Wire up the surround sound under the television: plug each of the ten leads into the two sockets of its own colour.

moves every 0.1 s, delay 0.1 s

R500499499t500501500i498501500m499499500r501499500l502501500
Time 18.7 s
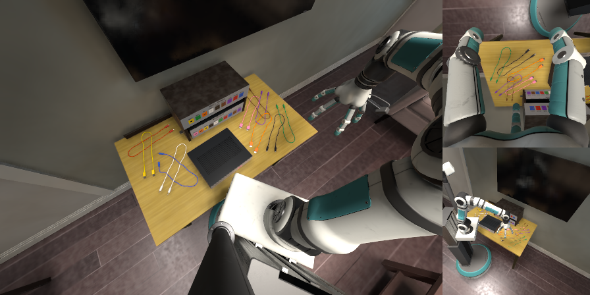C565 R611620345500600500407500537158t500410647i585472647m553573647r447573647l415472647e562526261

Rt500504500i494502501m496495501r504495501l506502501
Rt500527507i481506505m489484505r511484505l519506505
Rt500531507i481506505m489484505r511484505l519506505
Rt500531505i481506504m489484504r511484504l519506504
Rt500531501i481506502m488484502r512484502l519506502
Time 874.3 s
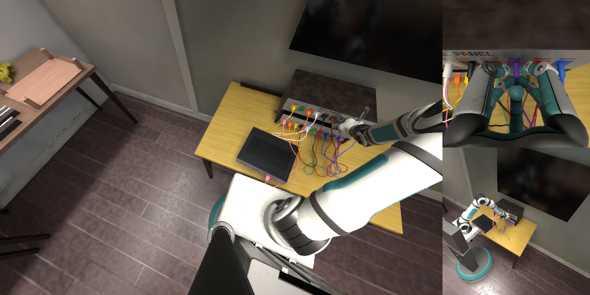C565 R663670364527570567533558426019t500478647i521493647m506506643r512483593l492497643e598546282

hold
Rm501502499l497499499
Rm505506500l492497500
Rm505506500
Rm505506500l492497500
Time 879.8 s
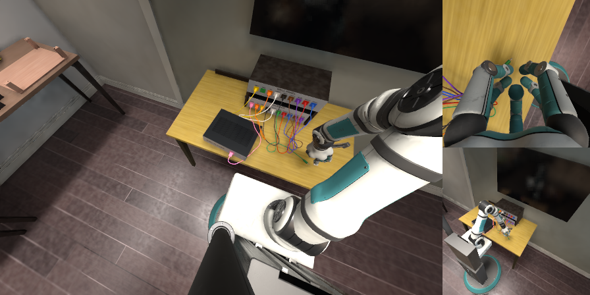C565 R623680320538592496422530444024t500478647i521493647m509513646r512483593l484495647e573534280

B493470500
B495479500
B497489500
hold
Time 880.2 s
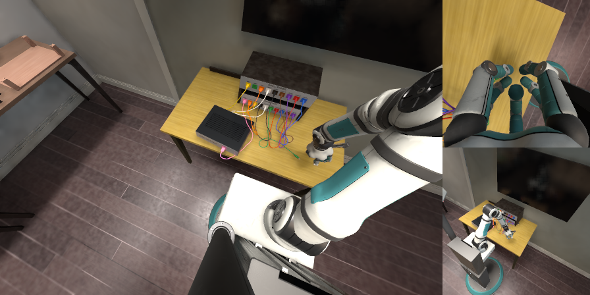C565 R623681321538592496422530444024t500478647i521493647m509513646r512483593l484495647e573534280

hold
hold
hold
hold
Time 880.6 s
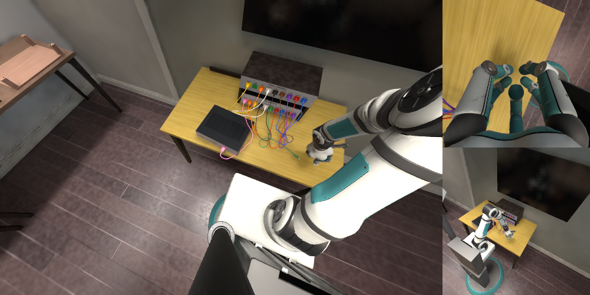C565 R624680320539592496422530444024t500478647i521493647m509513646r512483593l484495647e574534280

R498487503499504500500
R494479508497508499500
R484491518495515497500
R477511527493522494500
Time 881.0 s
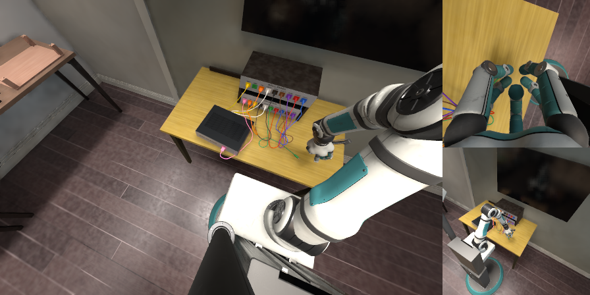C565 R620676325539591487416529454024t500478647i521493647m509513646r512483593l484495647e571534282

R473524531492524490500
R472528530493523487500
R473531527495522485500
R474533524496521485500
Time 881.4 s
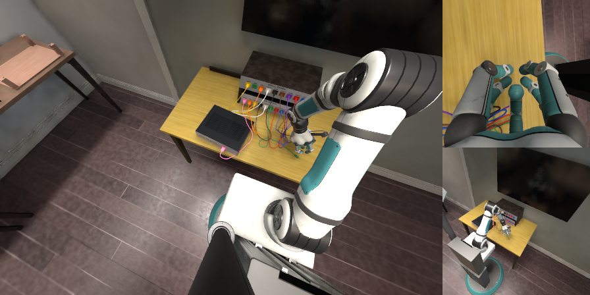C565 R609687336546580463411542481024t500478647i521493647m509513646r512483593l484495647e567551307

R477535520497518486500
R482537516498515487500
R490534508500510492500
R496527502501505497500
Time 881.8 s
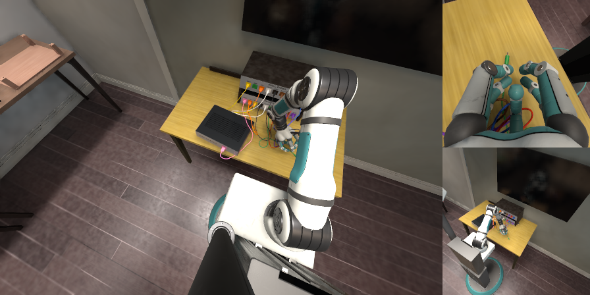C565 R601703343550570449418558499024t500478647i521493647m509513646r512483593l484495647e563571323

R500515499
hold
hold
R500499499
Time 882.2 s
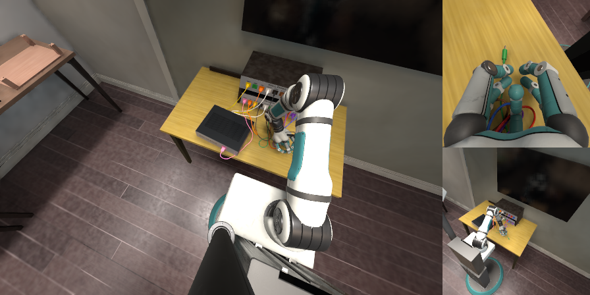C565 R600707343550570448419558500024t500478647i521493647m509513646r512483593l484495647e563575325

hold
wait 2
R517504494500501500500
R532510488500502500500
R538513486499503500500
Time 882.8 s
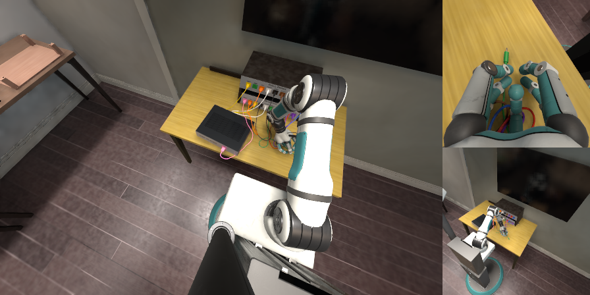C565 R607709341549570447419558501024t500478647i521493647m509513646r512483593l484495647e568576325

R535512487500503500500
R522510492
R507508497
R500506499
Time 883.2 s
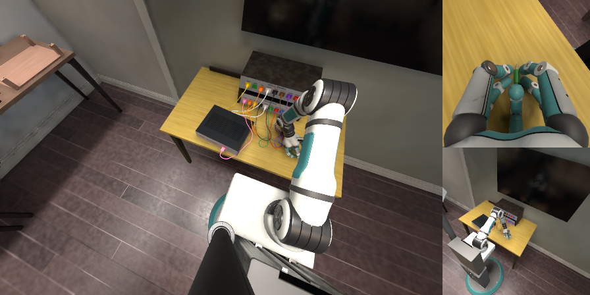C565 R617714338547570446419558504024t500478647i521493647m509513646r512483593l484495647e574580325

R500504499
Rm500501501l500501500
Rm499502502l499503501
Rm498504503l497505502
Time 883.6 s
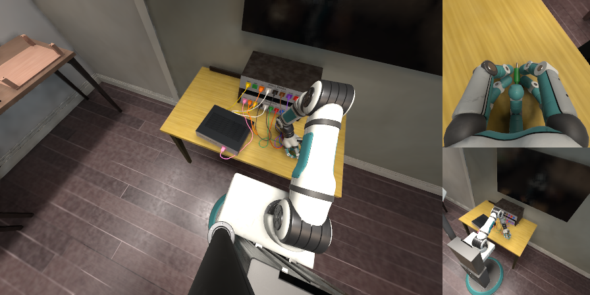C565 R617715338547570446419558503023t500478647i521493647m510511646r512483593l486494646e575581325

Rm498506503l496506502
Rm497508503l494507502
Rm497510502l493507502
hold
hold
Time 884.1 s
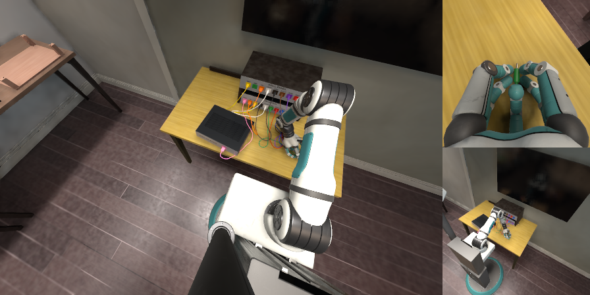C565 R617714338548569446419558503023t500478647i521493647m509512647r512483593l486495647e575581325

hold
hold
Rm494492498l510503498
Rm490487490l516505490
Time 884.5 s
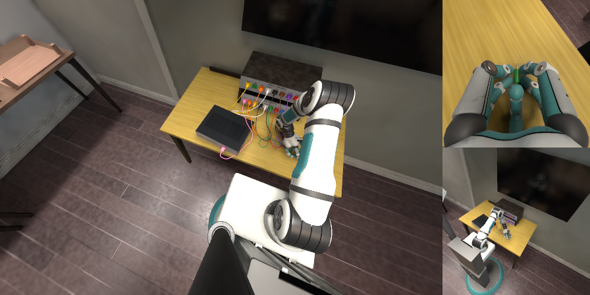C565 R617714338548569446419558503023t500478647i521493647m509512647r512483593l486496647e575581325

hold
Rm491493492l510506492
Rm491495494l508507494
hold
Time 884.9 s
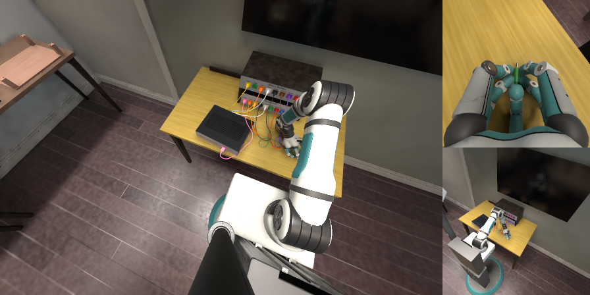C565 R617715338547570446419558503021t500478647i521493647m509508645r512483593l491495645e575581325

Rl507507495
hold
hold
hold
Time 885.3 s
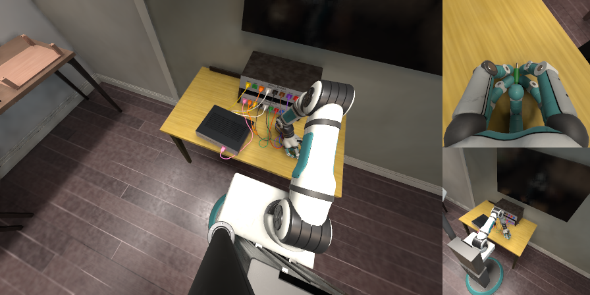C565 R617715338547570446419558503021t500478647i521493647m508509645r512483593l490495645e575581325

Rm489488489l515506489
hold
Rm489488490
Rm489490491l513508491
Rm488491491l512509491
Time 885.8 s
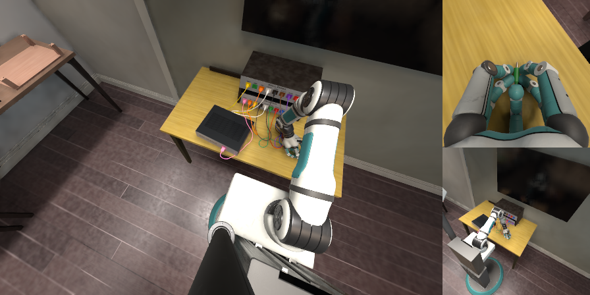C565 R617715338547570446419558503020t500478647i521493647m509507644r512483593l492494644e575581325

hold
hold
hold
hold
R499491498
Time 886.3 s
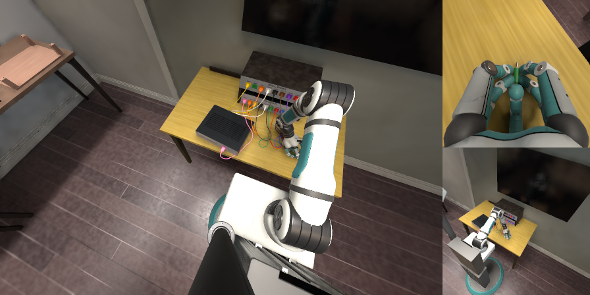C565 R617715338547570446419558503020t500478647i521493647m509507644r512483593l491494644e575581325

R497483497500499500500
R493478493500497500500
R490477490500494500500
R486480488500491500500
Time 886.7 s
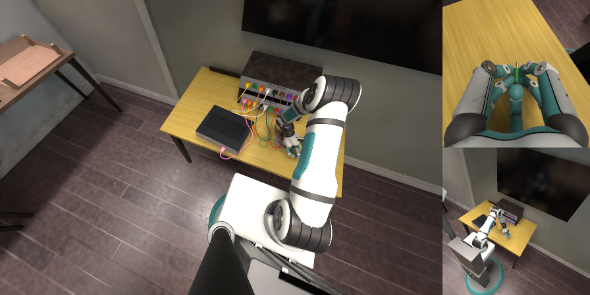C565 R614707336550570449419558500020t500478647i521493647m509507644r512483593l491494644e572572322

R483484487500489500500
R485489488499489500500
R488493490499491500500
R494496494500495500500
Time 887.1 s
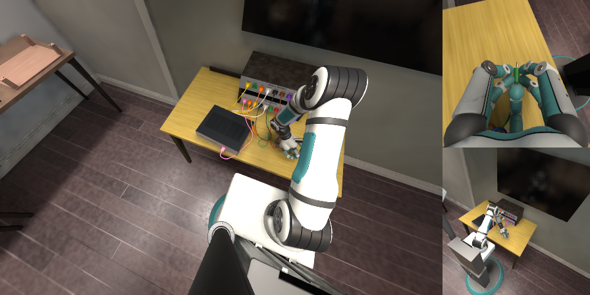C565 R608702331558569457420558486020t500478647i521493647m509507644r512483593l491494644e565564319

hold
hold
hold
R500499498
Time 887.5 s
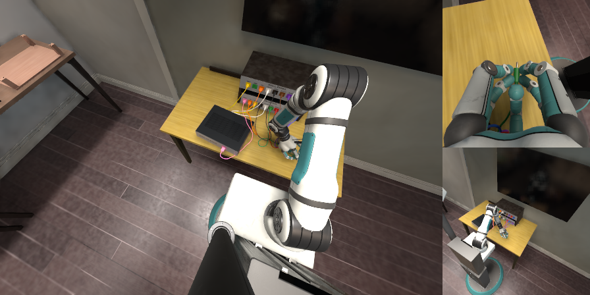C565 R607701331558569458420558485020t500478647i521493647m509507644r512483593l491494644e565564318

hold
hold
hold
R492501495500497500500
R482502491500493500500
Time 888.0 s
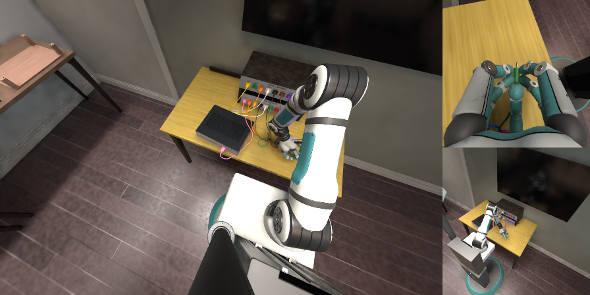C565 R607701331558569458420558485020t500478647i521493647m509507644r512483593l491494644e564563318

R475501489500490500500
R472501488500489500500
R472501489500488500500
R471501491500488501500
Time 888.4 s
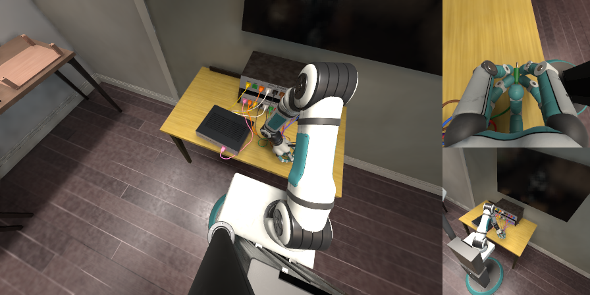C565 R596702326564569467424558473020t500478647i521493647m509507644r512483593l491494644e553561317

R470500494500487501500
R470499497500486500500
R471496500500485500500
R471493502500485501500
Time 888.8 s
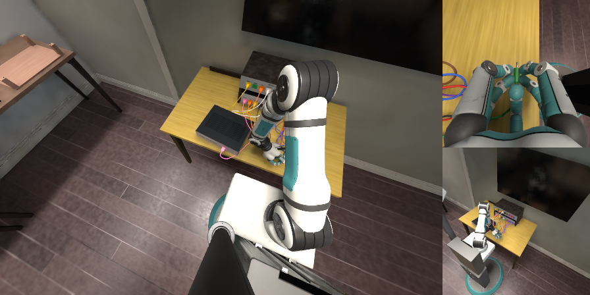C565 R583702325570569481431558458020t500478647i521493647m509507644r512483593l491494644e541559315

R472490503500485501500
R474488504500486500500
R475486505500486500500
R475485504500486500500
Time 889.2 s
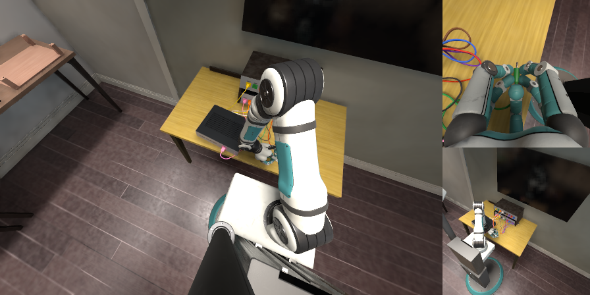C565 R571698328572569497442558443020t500478647i521493647m509507644r512483593l491494644e532554308

R475484505500486501500
R477482506500486501500
R480481508500485500500
R482480510500486500500
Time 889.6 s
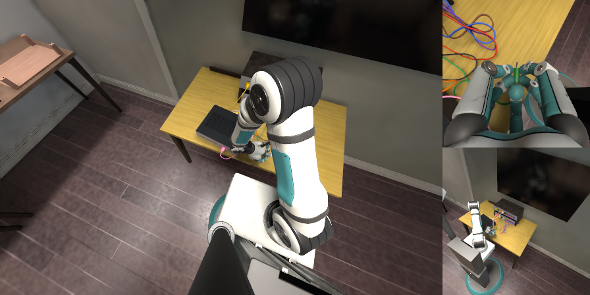C565 R560691331571570513455558432020t500478647i521493647m509507644r512483593l491494644e527548299

R485478513500487500500
R489477515501488500500
R492477516501489500500
R493477518500490500500
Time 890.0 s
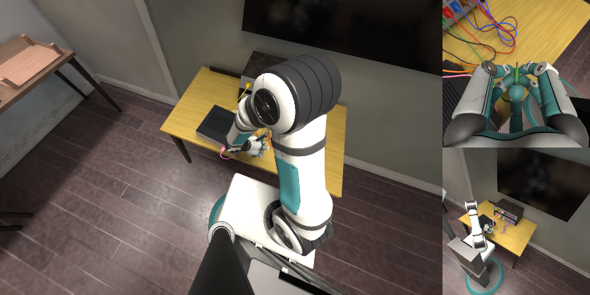C565 R553681338567569527470558425020t500478647i521493647m509507644r512483593l491494644e529541291

R494478519500490500500
R495478519500490500500
R495479520500490500500
R496480521501490500500
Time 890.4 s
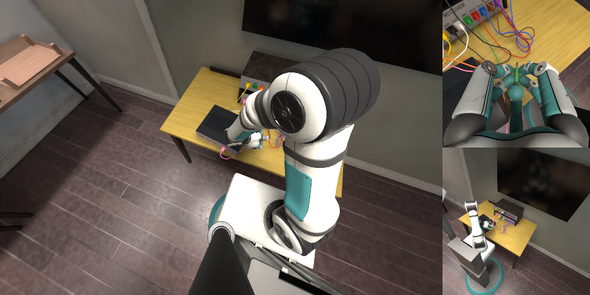C565 R550672347562570536481558421020t500478647i521493647m509507644r512483593l491494644e533536284

R496481522501491500500
R497483521500491500500
R498489513
R500496504
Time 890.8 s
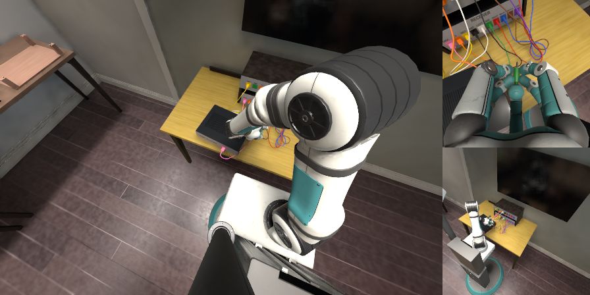C565 R548665357557570544492558419020t500478647i521493647m509507644r512483593l491494644e536534281

hold
hold
hold
hold
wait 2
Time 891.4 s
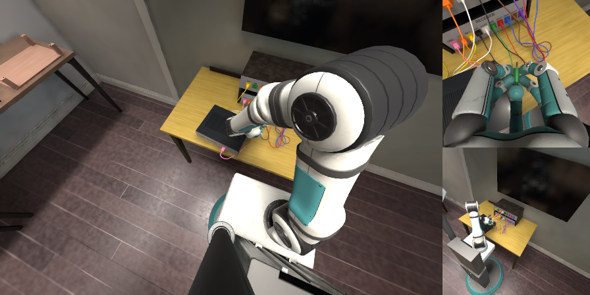C565 R548664357557569544492558419020t500478647i521493647m509507644r512483593l491494644e536534281

hold
R499494510500495500500
R497490522500491500500
R497490527500490500500
R496493528500490500500
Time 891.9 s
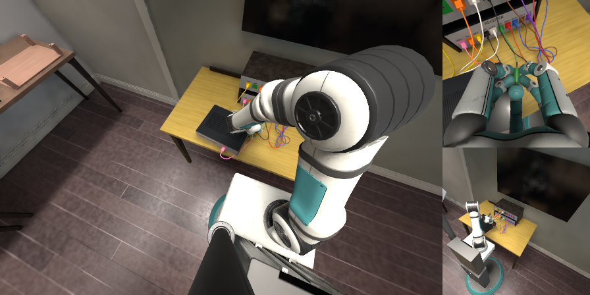C565 R547661365552570550501558418020t500478647i521493647m509507644r512483593l491494644e538534282

R495495528500490501500
R496495528501490501500
R497495528501491500500
R498496528500491500500
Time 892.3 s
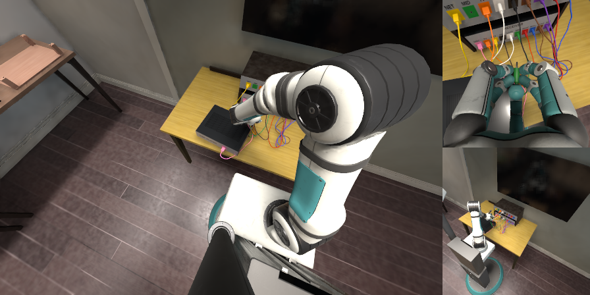C565 R545660378544570557512558419020t500478647i521493647m509507644r512483593l491495644e539535285

R498496529500491500500
R499497528501492500500
R499497528501493500500
R500497529500493500500
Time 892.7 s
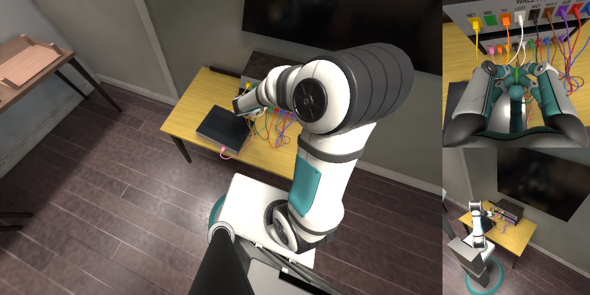C565 R544659391537570562522558421020t500478647i521493647m509507644r512483593l491495644e540537290

R501498529500494501500
R503498528501494501500
R503500528501495500500
R504503528500496500500
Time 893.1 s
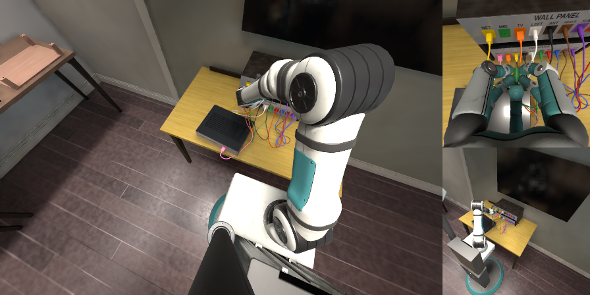C565 R544659405531570564529558424020t500478647i521493647m509507644r512483593l491495644e541541296

R504507527500496500500
R505509526501496500500
R505512524501497500500
R505514522501498500500
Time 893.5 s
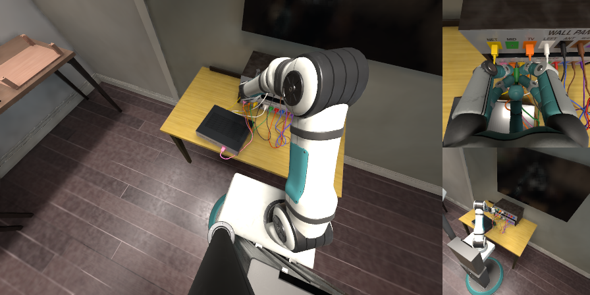C565 R546664417528570566533558425020t500478647i521493647m509507644r512483593l491495644e542548304

R505513518
R504509514500499500500
R502504507
hold
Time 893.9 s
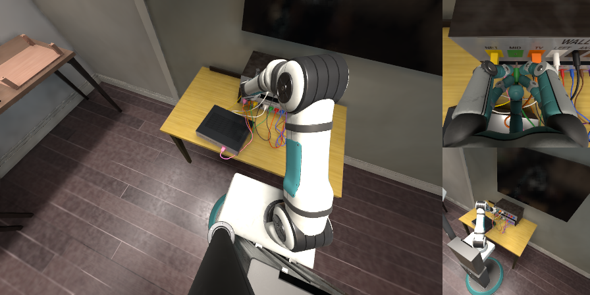C565 R547668423527570566534558425020t500478647i521493647m509507644r512483593l491495644e543553310

hold
hold
hold
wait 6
R503500505497500502500
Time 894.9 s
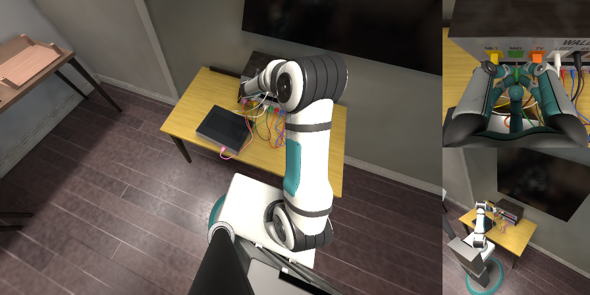C565 R547668423527570566534558426020t500478647i521493647m509507644r512483593l491495644e543553310

R505501511494499503500
R504501511495499503500
R502500506
R502498503
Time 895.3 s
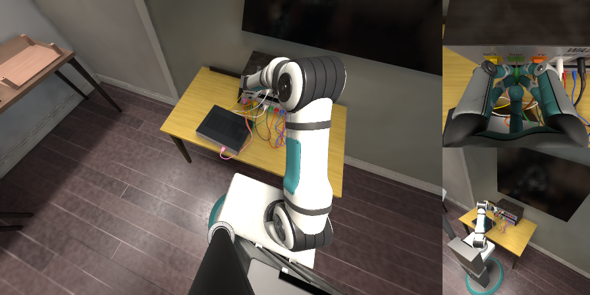C565 R548669427524575562532554422020t500478647i521493647m509507644r512483593l491495644e544556312

R503497503
R502498502
hold
hold
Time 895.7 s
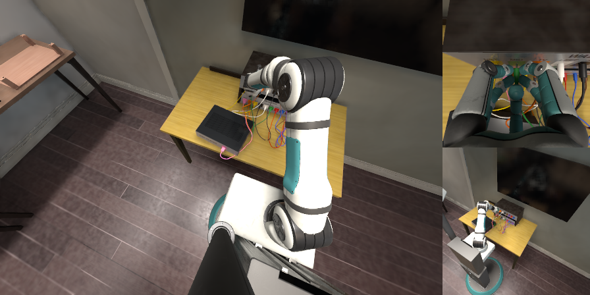C565 R549669429524575562532554422020t500478647i521493647m509507644r512483593l491495644e545556313

hold
hold
R502499502
R503499505
R504498507
